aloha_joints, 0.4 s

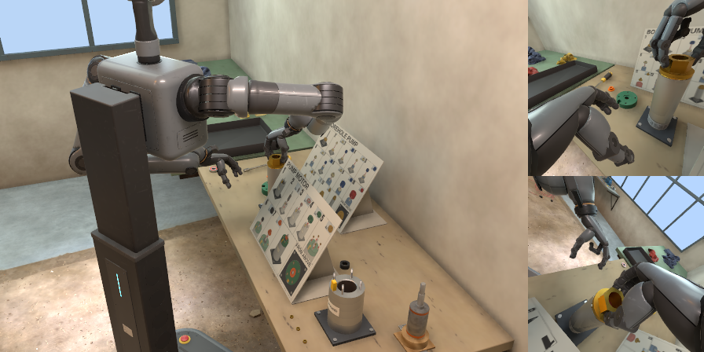R joints 67 62 -96 90 -49 37 104, 498 -95 1009, -1 0 -100, 4 100 0, 37, tips 17 20 123, 26 75 125, 6 73 124, -13 42 57. L joints -25 16 -44 114 -31 -44 84, 397 35 923, 19 -48 -85, -93 -36 0, 79, tips 17 1 123, 28 -94 125, 6 -94 125, -13 -40 67. Torso joints 834. Base. Camera -847 -1141 1857, 68 56 -48, 63 -78 -2
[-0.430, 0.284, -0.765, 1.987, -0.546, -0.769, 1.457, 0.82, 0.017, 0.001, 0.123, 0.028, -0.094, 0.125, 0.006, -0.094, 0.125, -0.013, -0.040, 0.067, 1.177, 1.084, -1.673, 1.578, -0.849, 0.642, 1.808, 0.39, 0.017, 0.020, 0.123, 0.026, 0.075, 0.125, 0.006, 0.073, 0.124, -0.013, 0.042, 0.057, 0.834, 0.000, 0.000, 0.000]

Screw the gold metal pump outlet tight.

[-0.433, 0.285, -0.765, 1.989, -0.549, -0.768, 1.458, 0.82, 0.017, 0.002, 0.123, 0.028, -0.095, 0.125, 0.006, -0.095, 0.125, -0.013, -0.040, 0.067, 1.185, 1.084, -1.681, 1.587, -0.861, 0.646, 1.811, 0.40, 0.017, 0.019, 0.123, 0.026, 0.076, 0.125, 0.006, 0.074, 0.124, -0.014, 0.041, 0.057, 0.834, 0.000, 0.000, 0.000]
